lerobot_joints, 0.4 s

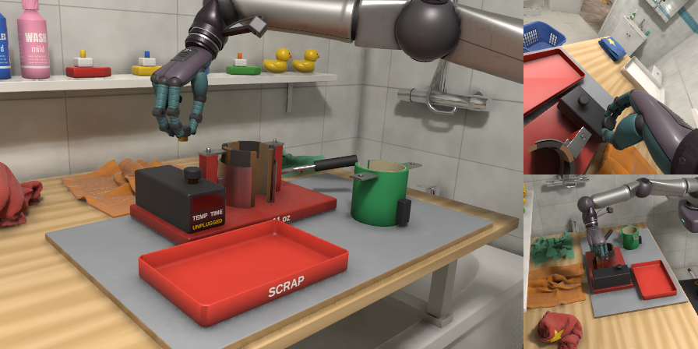R joints -18 78 69 18 -32 83 -72, 625 415 176, 0 0 -100, -28 96 0, 22, tips 15 28 124, 24 64 125, 6 65 125, -10 42 56, -22 42 51. Torso joints 684. Camera -112 792 324, 78 -57 -26, -59 -81 4
{"j1.pos": -18.1, "j2.pos": 77.8, "j3.pos": 69.2, "j4.pos": 18.5, "j5.pos": -31.5, "j6.pos": 82.9, "j7.pos": -71.6, "grip.pos": 22, "thumb_x.pos": 15.0, "thumb_y.pos": 28.1, "thumb_z.pos": 123.9, "index_x.pos": 23.6, "index_y.pos": 63.9, "index_z.pos": 125.1, "middle_x.pos": 6.0, "middle_y.pos": 65.4, "middle_z.pos": 124.8, "ring_x.pos": -10.5, "ring_y.pos": 42.4, "ring_z.pos": 55.8, "little_x.pos": -21.9, "little_y.pos": 41.6, "little_z.pos": 50.9, "t1.pos": 684.4}

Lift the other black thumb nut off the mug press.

{"j1.pos": -12.7, "j2.pos": 73.9, "j3.pos": 64.6, "j4.pos": 38.8, "j5.pos": -38.3, "j6.pos": 56.7, "j7.pos": -38.5, "grip.pos": 7, "thumb_x.pos": 16.2, "thumb_y.pos": 43.4, "thumb_z.pos": 119.5, "index_x.pos": 23.1, "index_y.pos": 56.7, "index_z.pos": 122.7, "middle_x.pos": 6.4, "middle_y.pos": 59.1, "middle_z.pos": 121.8, "ring_x.pos": -10.7, "ring_y.pos": 42.7, "ring_z.pos": 55.5, "little_x.pos": -21.5, "little_y.pos": 41.5, "little_z.pos": 50.9, "t1.pos": 684.7}
